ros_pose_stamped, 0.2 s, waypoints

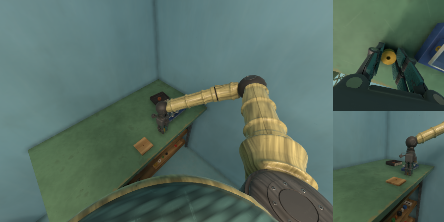R 673 -223 21, 0 0 -100, 50 -87 0, 29. Base. Camera 124 -31 843, 63 -26 -73, -37 -93 0
pose: {position: {x: 0.6731, y: -0.2226, z: 0.0210}, orientation: {x: -0.967, y: -0.257, z: -0.002, w: 0.001}}
gripper: {position: 0.0293}
base: {forward: 0.0000, left: 0.0000, turn_left: 0.000}

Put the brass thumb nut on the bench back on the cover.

pose: {position: {x: 0.6731, y: -0.2226, z: 0.0810}, orientation: {x: -0.838, y: -0.546, z: -0.003, w: 0.002}}
gripper: {position: 0.0202}
base: {forward: 0.0002, left: 0.0000, turn_left: 0.001}
